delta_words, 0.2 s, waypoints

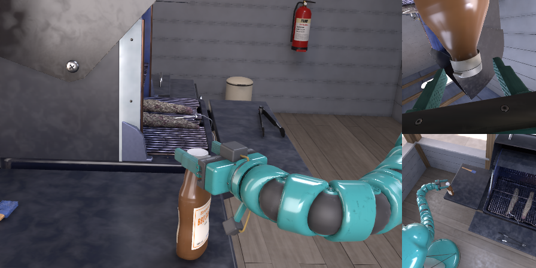R 16 335 849, -57 0 82, -82 0 -57, 70. Camera 543, 2 33 94, 100 -6 0

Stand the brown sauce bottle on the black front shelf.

R away 1 tipaway 0 close 40
